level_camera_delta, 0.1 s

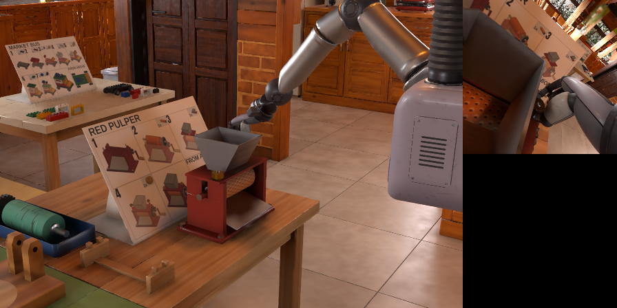R 15 491 1517, -17 98 -10, -70 -5 72, 11, tips 9 23 103, 15 55 105, 6 38 52, -9 36 47. Base. Camera 656, 0 32 95, 100 -1 0

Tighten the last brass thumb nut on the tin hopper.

R504500503501512500489t511530487i504470484m500500500r500500500 B500500500
